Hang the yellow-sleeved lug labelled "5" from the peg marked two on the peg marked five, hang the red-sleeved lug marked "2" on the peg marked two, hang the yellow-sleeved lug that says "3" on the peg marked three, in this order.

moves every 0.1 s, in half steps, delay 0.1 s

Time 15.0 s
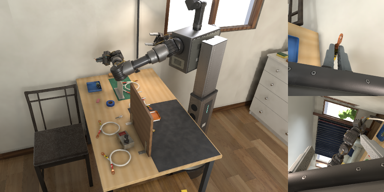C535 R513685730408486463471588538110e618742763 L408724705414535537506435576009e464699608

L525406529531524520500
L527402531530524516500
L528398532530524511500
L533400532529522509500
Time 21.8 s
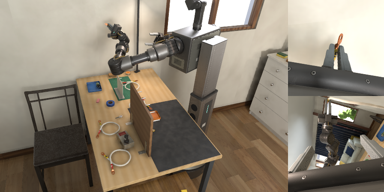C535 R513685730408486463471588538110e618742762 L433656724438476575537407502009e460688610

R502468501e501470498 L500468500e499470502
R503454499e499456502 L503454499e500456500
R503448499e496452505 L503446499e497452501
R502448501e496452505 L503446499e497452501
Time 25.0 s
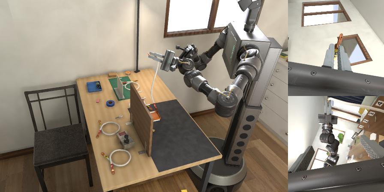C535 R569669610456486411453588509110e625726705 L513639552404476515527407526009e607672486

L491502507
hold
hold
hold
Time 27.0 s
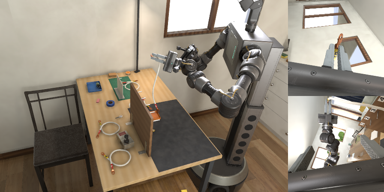C535 R570669609457486411453588508110e626726704 L515640551404476514527407526009e612672485

hold
hold
hold
hold
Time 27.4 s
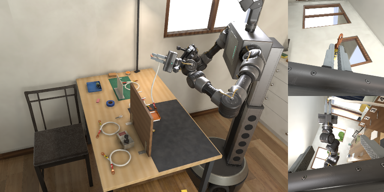C535 R570669609457486411453588508110e626726704 L515640551404476514527407526009e612672485

hold
hold
hold
hold
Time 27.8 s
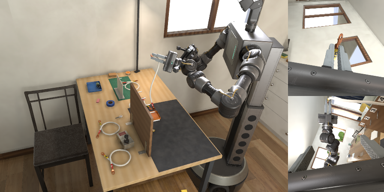C535 R570669609457486411453588508110e626726704 L515640551404476514527407526009e612672485

hold
hold
hold
hold
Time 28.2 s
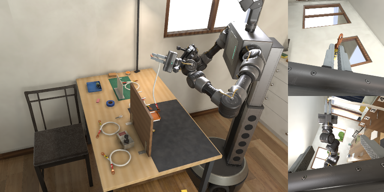C535 R570669609457486411453588508110e626726704 L515640551404476514527407526009e612672485

hold
hold
hold
hold
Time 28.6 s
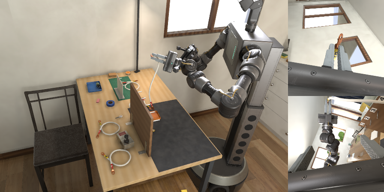C535 R570669609457486411453588508110e626726704 L515640551404476514527407526009e612672485

hold
hold
hold
hold
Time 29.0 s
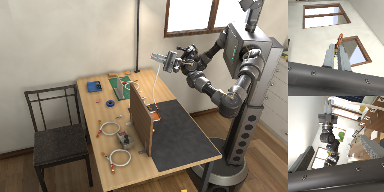C535 R570669609457486411453588508110e626726704 L515640551404476514527407526009e612672485

hold
hold
hold
hold
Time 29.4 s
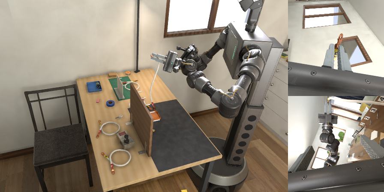C535 R570669609457486411453588508110e626726704 L515640551404476514527407526009e612672485

hold
hold
hold
hold
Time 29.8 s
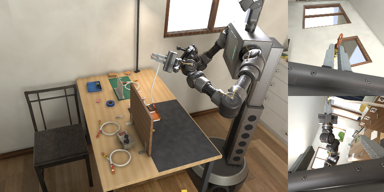C535 R570669609457486411453588508110e626726704 L515640551404476514527407526009e612672485

hold
hold
hold
hold
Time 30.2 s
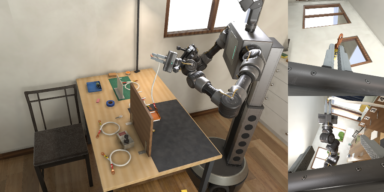C535 R570669609457486411453588508110e626726704 L515640551404476514527407526009e612672485

hold
L504498495496500500500
L508498490489500502500
L514498480479500505500
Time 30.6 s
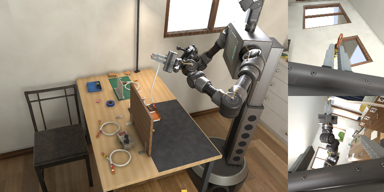C535 R570669609457486411453588508110e626726704 L516639550404476514527408530009e614671483

L520500469472500506500
L523500462463500507500
L526500459459500508500
L526500459456500509500
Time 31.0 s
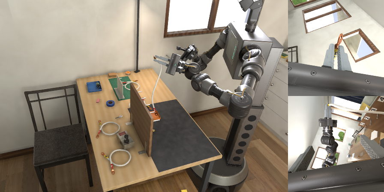C535 R570669609457486411453588508110e626726704 L520640542405476521531421553009e624664476

L525504462455500511500
L524510466455502513500
L521516472455504513500
L518526481456506513500
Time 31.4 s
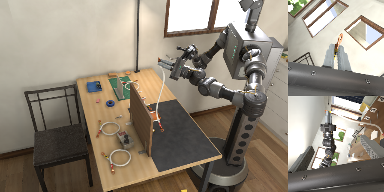C535 R570669609457486411453588508110e626726704 L525641536407476529537442573009e633659471

L515536493460510515500
L507552509464512516500
L501564526467512520500
L493572540473510522500
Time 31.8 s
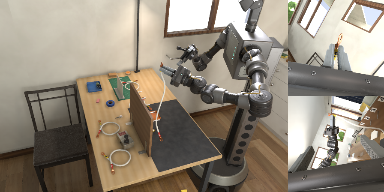C535 R570669609457486411453588508110e626726704 L527651535412476542548471583009e639657469

L490576550479506522500
L490580556483500523500e451568533
L489574558484496524500e453576540
L486572561487492523500e456586549
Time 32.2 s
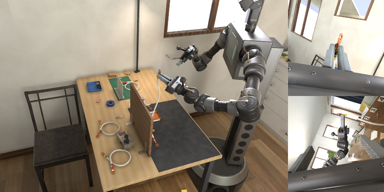C535 R570669609457486411453588508110e626726704 L525669547419468549553495585009e628673476

L486576561490488522500
L484574558490486520500
L484576558491486518500
L483576558494488515500
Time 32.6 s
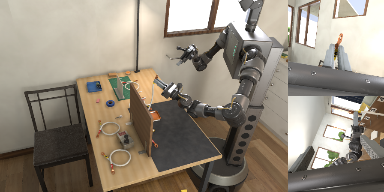C535 R570669609457486411453588508110e626726704 L521685560420460544545508589009e620692489

L481578557496490509500
L478578552500494500500
L475582550502500494500
L472582545505504487500
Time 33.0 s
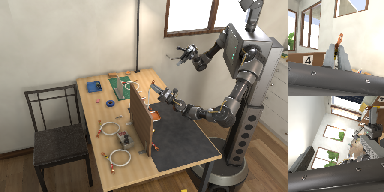C535 R570669609457486411453588508110e626726704 L517702571419458541541510591009e616707505

L472580541508508479500
L474574535507512475500
L478564530509512476500e484506524
L481550523508512479500
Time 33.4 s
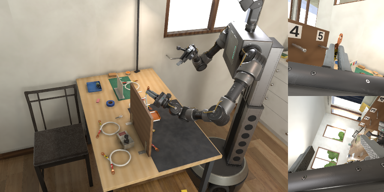C535 R570669609457486411453588508110e626726704 L511717578417467545547499588009e614711512

L485540518506510483500
L489526511505506487500
L495518507501504492500
L497508503500502496500
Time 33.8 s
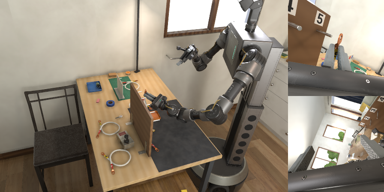C535 R570669609457486411453588508110e626726704 L508725582416475549552489585009e611712516

L499502502
hold
hold
hold
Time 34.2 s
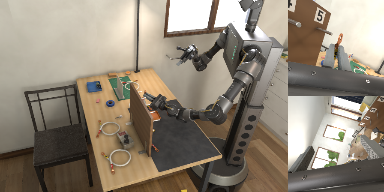C535 R570669609457486411453588508110e626726704 L508725582416475549553489584009e611712516

L501500498
hold
hold
hold
